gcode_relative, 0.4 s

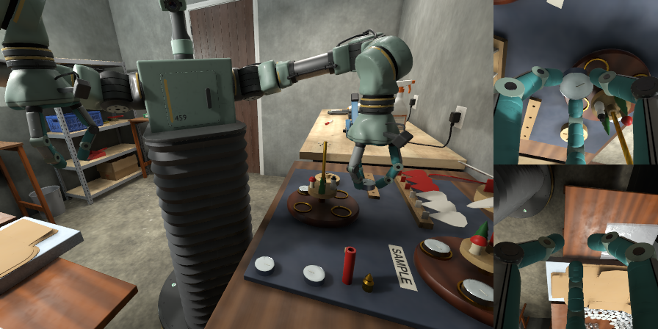R 350 -268 243, 0 0 -100, 41 -91 0, 31, tips 0 -23 146, 20 12 147, -20 12 146. L 491 316 130, 1 0 -100, 20 -98 0, 33, tips 0 26 146, 21 -12 146, -21 -12 147. Base. Camera 832 -74 352, -89 29 -35, 33 94 -6

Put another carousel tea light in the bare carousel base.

T1 G91 G1 X0.1 Y0.3 Z0.1 A0.0 B0.0 C0.0 S30.4
T2 G91 G1 X-60.0 Y26.8 Z-38.9 A0.5 B0.3 C36.6 S18.6
